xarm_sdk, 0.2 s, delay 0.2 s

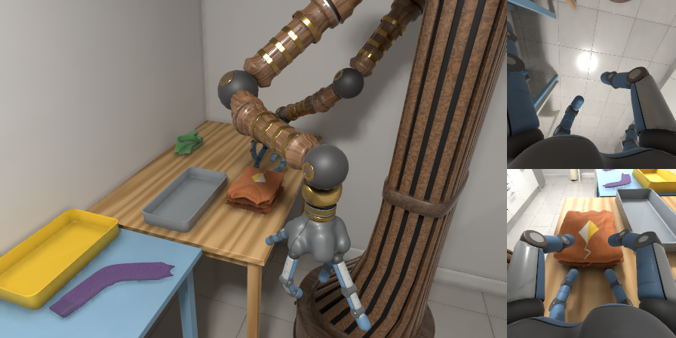R 472 142 890, -30 85 -43, 76 -6 -64, 91, tips 0 -55 179, 55 0 179, 0 55 179, -55 0 179. L -73 698 994, 0 0 -100, -27 -96 0, 54, tips 0 37 179, 146 0 157, 0 -37 178, -142 0 161. Base. Camera -337 1236 1580, 55 -69 -47, -78 -63 2
right.set_servo_cartesian([471.7, 142.2, 890.1, -123.8, -39.2, 42.3])
right.set_gripper_position(394)
right.move_thumb(0.0, -54.9, 179.0)
right.move_index(54.6, 0.0, 179.1)
right.move_middle(0.2, 55.3, 179.3)
right.move_ring(-55.1, -0.2, 179.3)
left.set_servo_cartesian([-72.6, 697.5, 994.2, 180.0, 0.0, -15.6])
left.set_gripper_position(237)
left.move_thumb(0.0, 37.3, 178.7)
left.move_index(146.0, -0.1, 157.5)
left.move_middle(-0.1, -36.8, 178.4)
left.move_ring(-142.5, 0.1, 160.7)
base.move(0.0, 0.0, 0.0)

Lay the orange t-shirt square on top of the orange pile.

right.set_servo_cartesian([475.0, 133.6, 899.4, -129.3, -37.1, 45.6])
right.set_gripper_position(392)
right.move_thumb(0.0, -55.0, 179.0)
right.move_index(54.4, 0.0, 179.0)
right.move_middle(0.4, 54.8, 179.3)
right.move_ring(-54.9, -0.3, 179.3)
left.set_servo_cartesian([-72.5, 697.6, 994.1, 180.0, 0.0, -15.6])
left.set_gripper_position(238)
left.move_thumb(0.0, 37.6, 178.2)
left.move_index(146.4, -0.1, 157.7)
left.move_middle(-0.1, -37.2, 178.6)
left.move_ring(-146.8, 0.1, 156.5)
base.move(0.0, 0.1, 0.0)
